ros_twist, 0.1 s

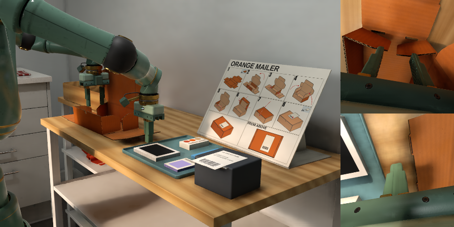R 508 -205 17, 0 0 -100, -3 100 0, 0. L 502 185 79, 0 0 -100, 100 0 0, 49. Base. Camera -161 -1230 375, 58 79 -22, 80 -59 0

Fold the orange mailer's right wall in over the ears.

right_twist: {linear: {x: 0.000, y: 0.000, z: 0.000}, angular: {x: 0.00, y: 0.00, z: 0.00}}
right_gripper: {position: 0.000}
left_twist: {linear: {x: -0.007, y: 0.031, z: -0.015}, angular: {x: -0.03, y: 0.00, z: 0.02}}
left_gripper: {position: 0.049}
cmd_vel: {linear: {x: 0.000, y: 0.000}, angular: {z: 0.00}}
